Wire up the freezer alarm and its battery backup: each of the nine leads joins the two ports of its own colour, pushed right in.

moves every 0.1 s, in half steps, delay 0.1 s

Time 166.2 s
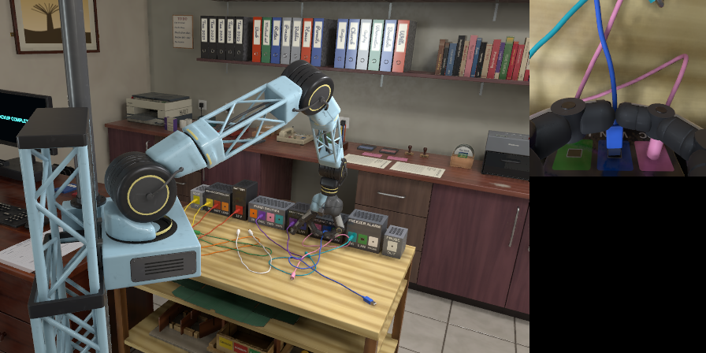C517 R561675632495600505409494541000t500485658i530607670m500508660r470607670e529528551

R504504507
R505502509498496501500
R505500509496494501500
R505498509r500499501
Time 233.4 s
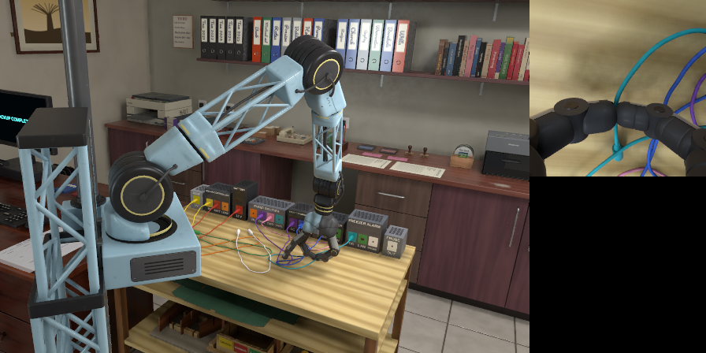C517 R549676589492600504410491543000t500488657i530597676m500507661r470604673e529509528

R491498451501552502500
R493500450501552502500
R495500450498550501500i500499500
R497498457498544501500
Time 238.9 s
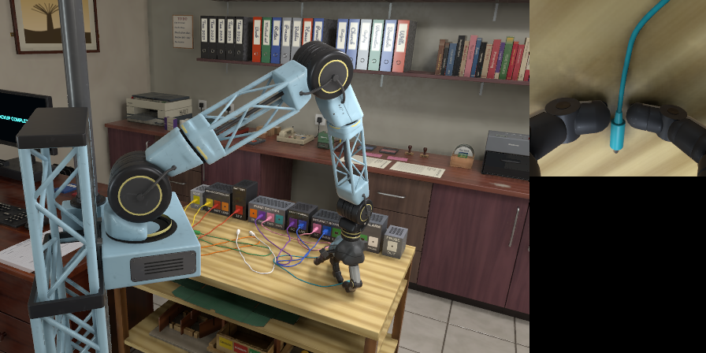C517 R570685565497600508462492592012t500482656i530625657m500517660r470621660e535513520

Rm500498500r500503497
Rt500503502m500495500
Rm500495500
Rm500495500r500504496
Rt500503501m500495500
Rm500495500
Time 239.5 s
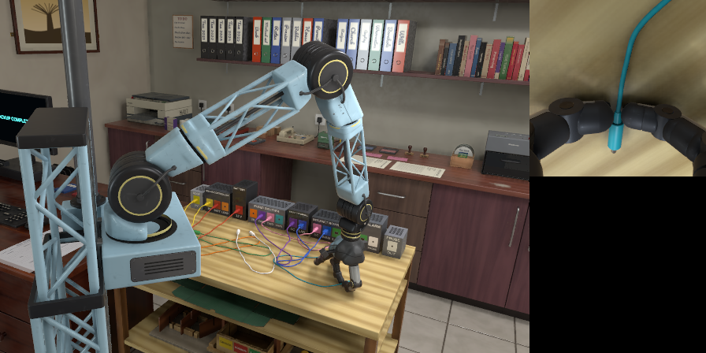C517 R570685565497600508462492592004t500485657i530625657m500512660r470620661e535514520

Rt500502501m500499500
Rt500500501i500499501m500497498r500504496
Rt500501500i500495504m500494497r500501499
Rt500503499i500493506m500491496r500497503
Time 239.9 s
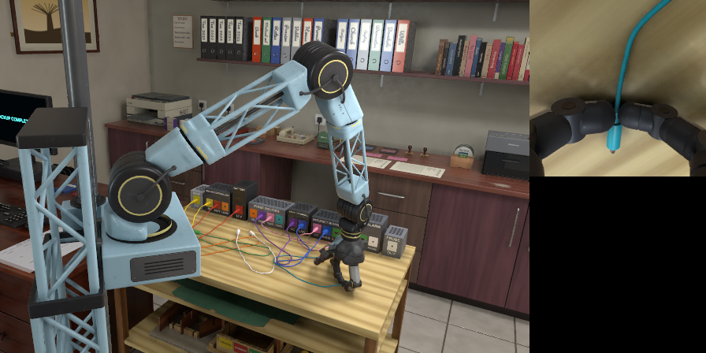C517 R570685565497600508462492592001t500486657i530625657m500510660r470620661e535514520

R498504501i500493506m500492496r500494505
R498496501i500492506r500493505
R498488501i500492506r500493505
R500478500t500502500i500492506m500495498r500497502
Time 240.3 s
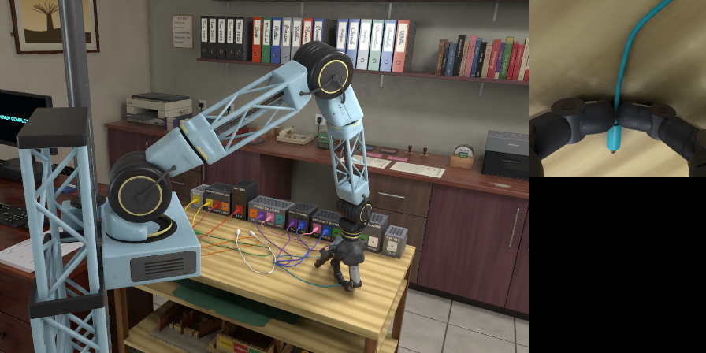C517 R570685565497600508462492592000t500486657i530615665m500509660r470612667e535513520

R500470500i500492505r500498501
R500460500i500495503
R500456500t500503499m500495497r500498501
R500470500i500497502r500497502
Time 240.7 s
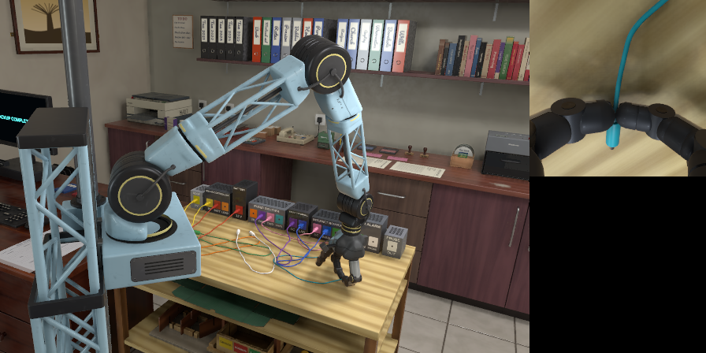C517 R570678565497600508462491592000t500485658i530607670m500508660r470609669e532507517

hold
Rr500497502
R500500500
R500496500
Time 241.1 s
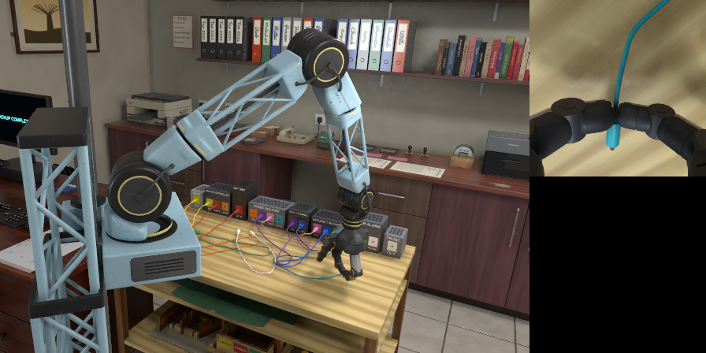C517 R570676565497600508462491592000t500486658i530604672m500508660r470607671e531507517

R496482507500498500500
R487466514500496500500
R472450520500492500500
R458442522500488500500
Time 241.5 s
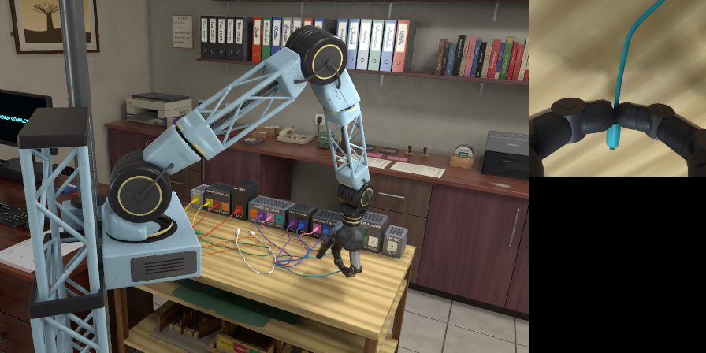C517 R568671567497600508460491591000t500486658i530604672m500508660r470606671e528502517

R437442521500484500500
R418448518500482500500t500502499i500501499m500496498r500500499
R402458512502482499500i500502499r500501499
R394470508501482502500t500503499i500501499r500500499
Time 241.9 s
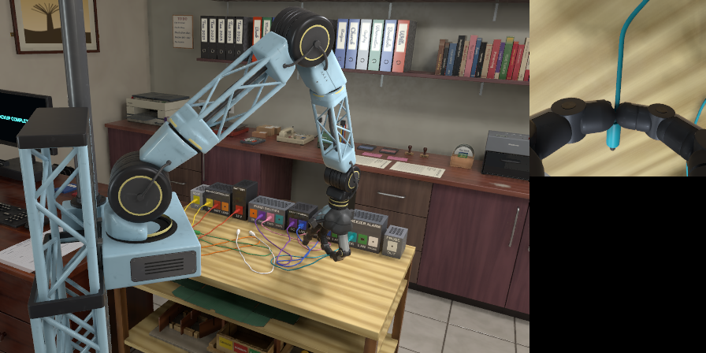C517 R554660571497600508450491586000t500486658i530604672m500508660r470605671e517491517

R392480509501482502500t500502499r500499500
R393484517501482502500t500503499
R396488530500482500500t500502499i500499500r500499501
R403490545500482500500i500500499r500501500
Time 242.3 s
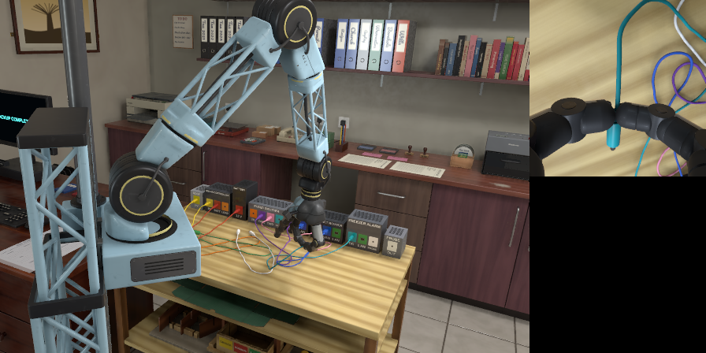C517 R535656573496600508441491580000t500486658i530605671m500508660r470604671e510485519

R412492564501482502500i500501499
R424494577501482502500i500503499r500502499
R437498588501480502500e475508559
R448502597502480499500e481516561
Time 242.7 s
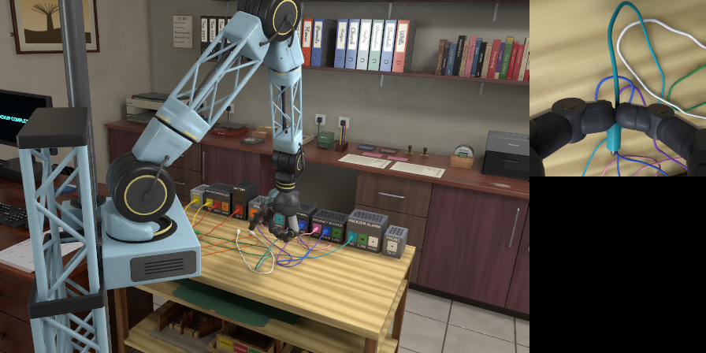C517 R515654587495600508430491570000t500486658i530607670m500508660r470606671e500483532

R462506604502482501500e494524560
R477506606502482501500e503532557
R493510610502482501500e513540555
R505514609502482499500e519548553
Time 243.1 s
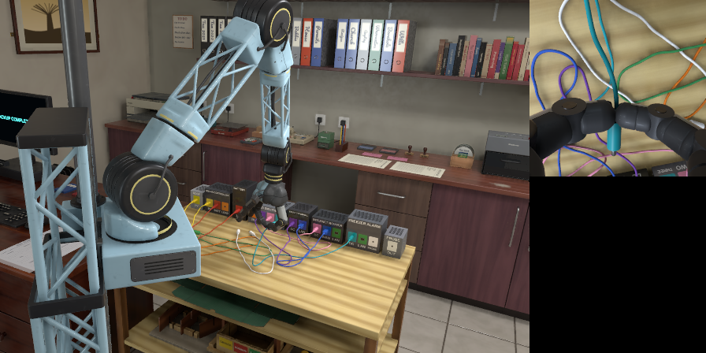C517 R508655608493599508421490560000t500486658i530607670m500508660r470606670e500489544

R518518605502482499500e526556551
R524522603502482499500e530562550
R526528601502482499500t500502499m500496498
R522536596502484499500t500503498i500498501m500495497r500498501
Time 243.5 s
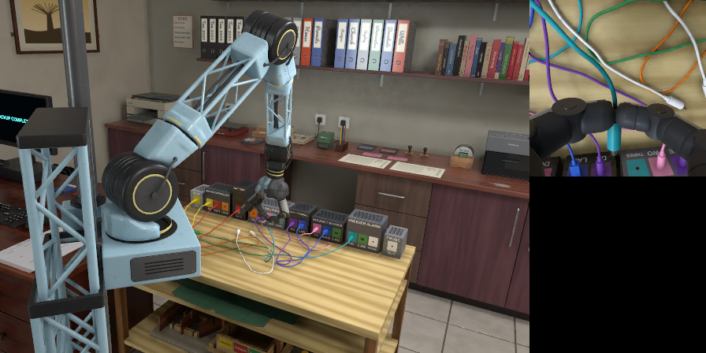C517 R510658628492599507414490550000t500486658i530607670m500508660r470606670e504498552

R514542583504486499500i500497502r500495503
R509544570504490499500t500504498i500495503m500494496r500493504
R504542553i500495503m500493496r500493503
R501538541502498499500r500495502
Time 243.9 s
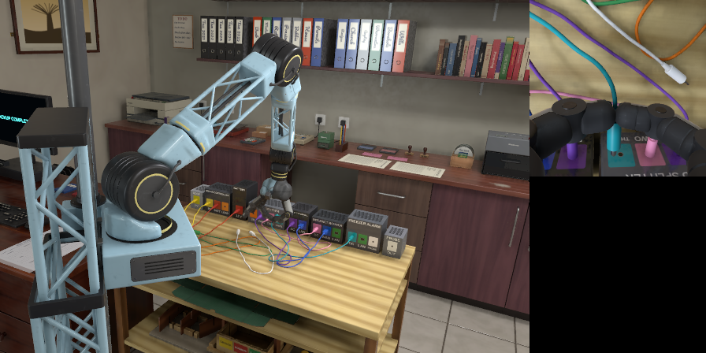C517 R514668647491599507409489541000t500486658i530603673m500508660r470601673e509515565

R500532529i500497501m500492496r500495502
R498522521t500503498i500498501m500495497
R497512511t500502499i500500499m500497498r500501500
Ri500503498r500506497
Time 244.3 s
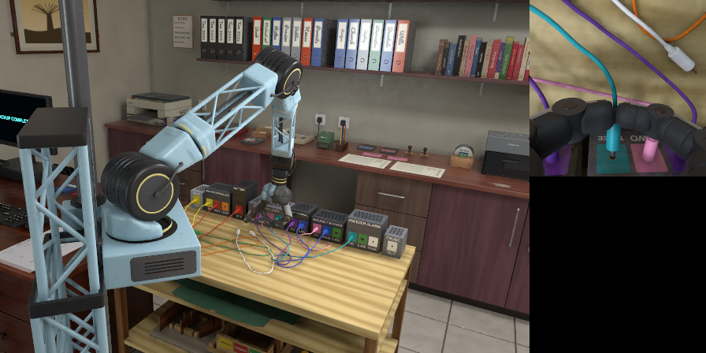C517 R514674653491599507409489540000t500486658i530600674m500507660r470596676e509521569

Ri500505497r500508496
Ri500505497r500507496
R502500499498500501500
R506500507489498505500i500503498r500504498
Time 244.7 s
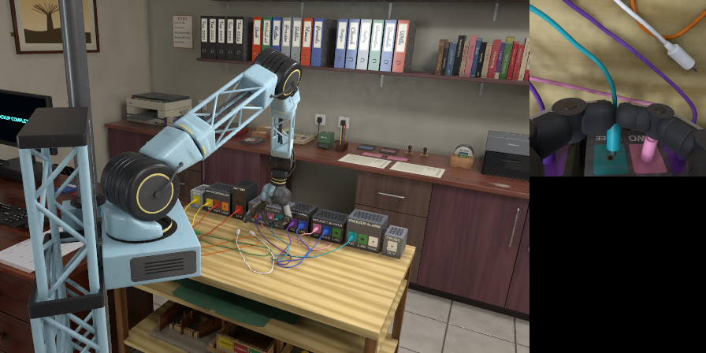C517 R514674653491599507409489540000t500486658i530604671m500508660r470604672e509521569

R509502512478498510500
R508504514481498507500m500496498
R505506511i500499501m500495498r500498501
R502502506i500497502m500496498r500497502
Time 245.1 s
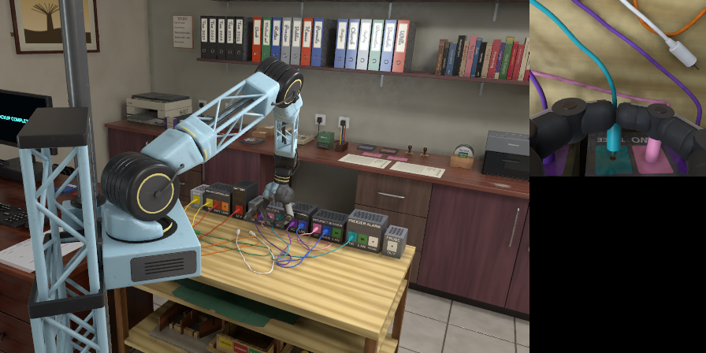C517 R515675655487599496409489540000t500486658i530606670m500508660r470607670e511528573

Ri500499501r500498501
Ri500501500r500501500
Ri500502499r500502499
hold
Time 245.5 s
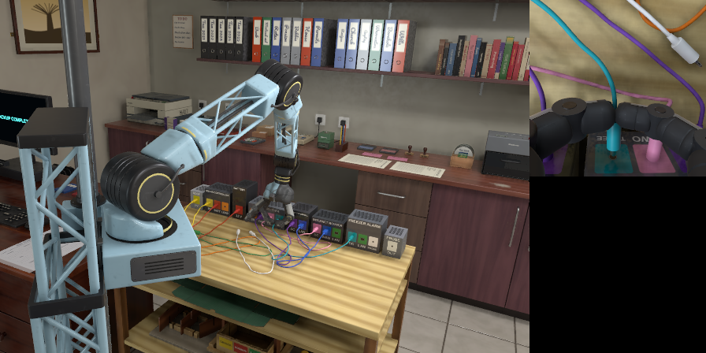C517 R515675656487599496409490540000t500486658i530605671m500507660r470605671e510529573

R502500501501500502500
R503502503
R504504505
R502504508
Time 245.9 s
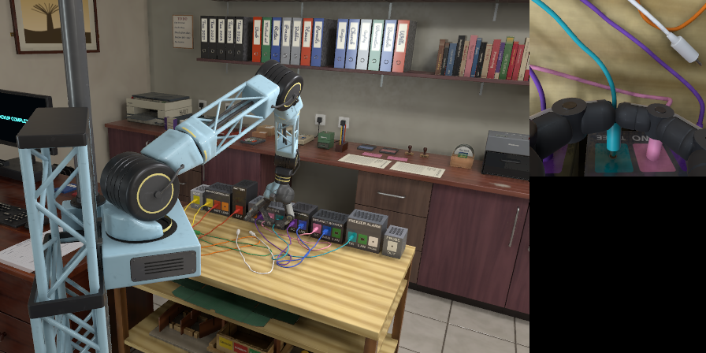C517 R516675656486599496409489540000t500486658i530606671m500507660r470607670e511530573

R504502507506500498500
R504500507510498497500
R504496505
Rt500503498i500498501m500495497r500498501
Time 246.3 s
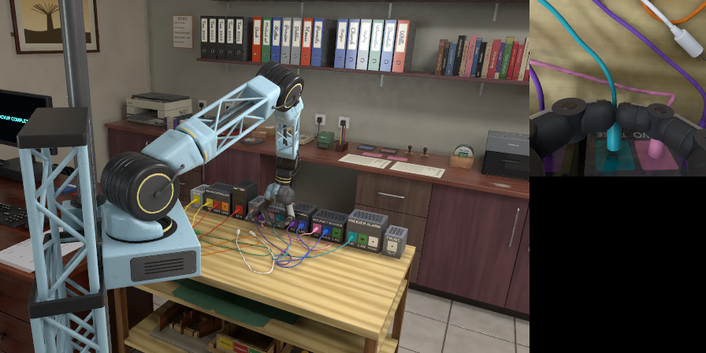C517 R516676658487599500409488539000t500486658i530606670m500508660r470607670e511529573

Ri500495503m500494496r500496502
R503498503t500504498i500494503r500495503
Rt500506497m500490494r500495502
R502498508501498498500t500511493i500499500m500482488r500498501
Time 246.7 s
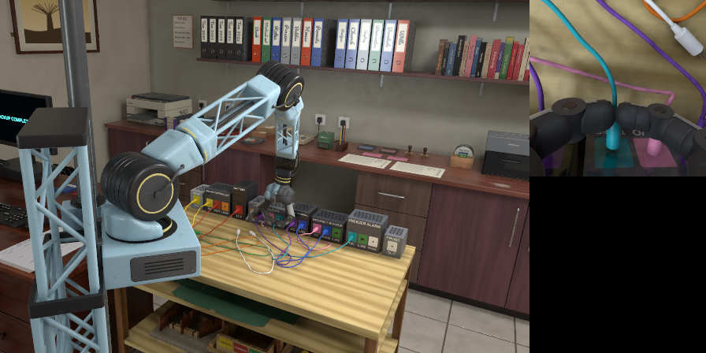C517 R516676658487599500409488539000t500486658i530601673m500508660r470603673e512530573

R503498512503498497500t500517489i500499500m500475481r500498501
R504494514506498498500i500498501m500474480r500497501
R506492513506498498500t500517489i500496502r500496502
R506492515t500517489i500496502m500473480r500496502
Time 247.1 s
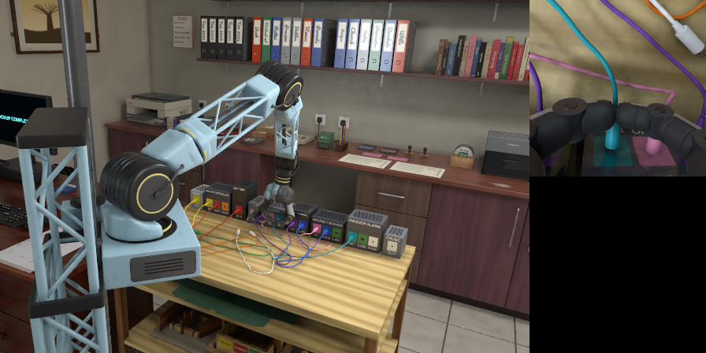C517 R517676658488599502408488538000t500487658i530599674m500507660r470599674e511529572

R507492519t500518488
R507494519
R507494519
R508494523i500498501m500472479r500498501
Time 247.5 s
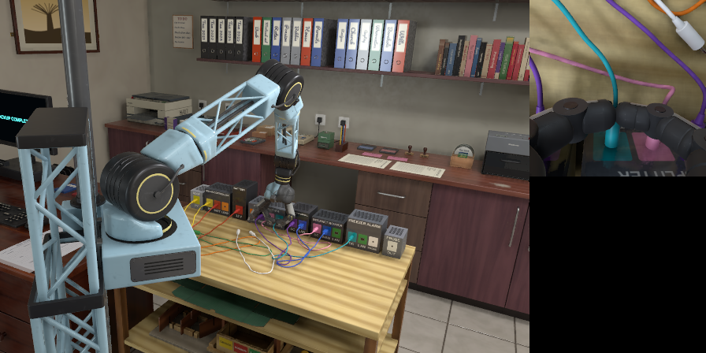C517 R517675659488599502408488537000t500487658i530596675m500507661r470596676e511529573

R511494524
R511494524
hold
hold
R507496517t500516489i500503499m500475481r500502499
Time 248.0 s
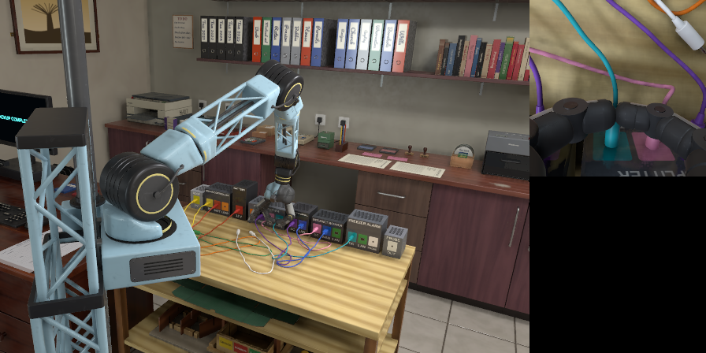C517 R517675659488599502408488538000t500487659i530595676m500507661r470595676e511530573

R502496508t500508494i500514493m500488490r500511494
R501496502t500497498i500517491m500504497r500525484
R498498499t500493500i500520487m500510499r500522486
R498496499t500493500i500516489m500512500r500516489
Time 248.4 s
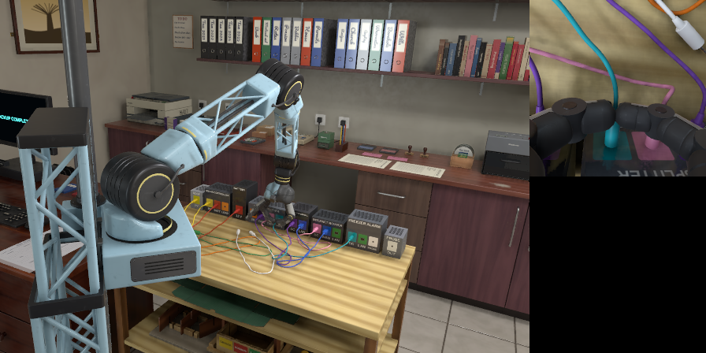C517 R517675659489599503408488537002t500485657i530611667m500510659r470615664e511528572

R499496498500500500500t500494500i500513489m500509501r500509493
R501496498t500498500m500503501r500506495
hold
hold
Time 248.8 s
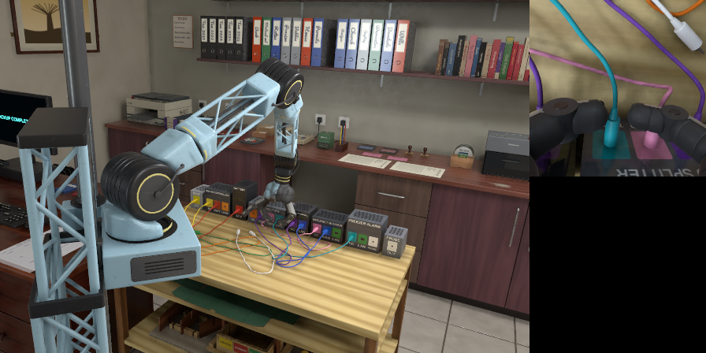C517 R517674659489599503408488537015t500480658i530624657m500518660r470624657e511528572

hold
R499500498t500501500m500499500
R499502496t500503500m500498500
Rt500506500m500495500
Rt500505500m500495500
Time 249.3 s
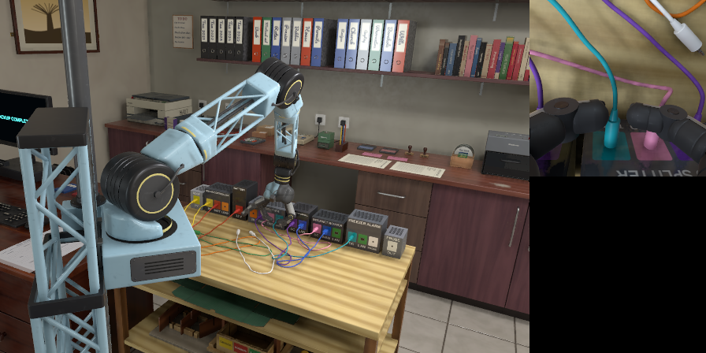C517 R516675659489599503408488537014t500481658i530624657m500517660r470625657e511527572

Rt500504500m500495500
Rt500503500m500495500
Rt500501500m500495500
Rt500499500m500499500
